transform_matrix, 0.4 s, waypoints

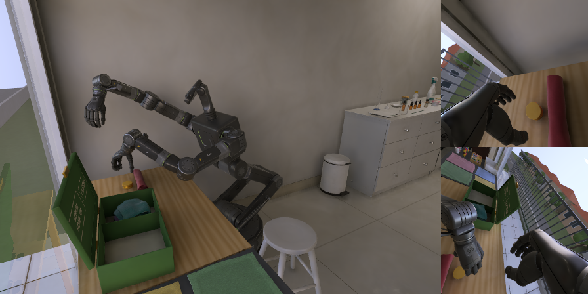R 695 -134 1073, 0 0 -100, 68 74 0, 28, tips 15 26 124, 21 68 126, 4 68 125, -13 69 122, -28 71 109. L 623 -78 825, 0 1 -100, -42 91 1, 72, tips 15 -3 124, 21 -90 125, 4 -90 125, -13 -91 122, -28 -92 108. Base. Camera 978 1249 1419, -56 -75 -35, -80 60 -1
right matrix: -0.736 0.677 -0.003 0.695 0.677 0.736 0.002 -0.134 0.003 -0.001 -1.000 1.073; gripper: 0.028; thumb: 0.015 0.026 0.124; index: 0.021 0.068 0.126; middle: 0.004 0.068 0.125; ring: -0.013 0.069 0.122; little: -0.028 0.071 0.109
left matrix: -0.907 -0.420 -0.002 0.623 -0.420 0.907 0.005 -0.078 0.000 0.006 -1.000 0.825; gripper: 0.072; thumb: 0.015 -0.003 0.124; index: 0.021 -0.090 0.125; middle: 0.004 -0.090 0.125; ring: -0.013 -0.091 0.122; little: -0.028 -0.092 0.108
base: 0.000 0.000 0.000

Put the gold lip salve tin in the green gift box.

right matrix: -0.736 0.677 -0.003 0.695 0.677 0.736 0.000 -0.134 0.002 -0.002 -1.000 1.073; thumb: 0.015 0.025 0.124
left matrix: -0.938 -0.348 0.004 0.619 -0.348 0.938 0.001 -0.105 -0.004 -0.001 -1.000 0.771; gripper: 0.071; little: -0.028 -0.091 0.109
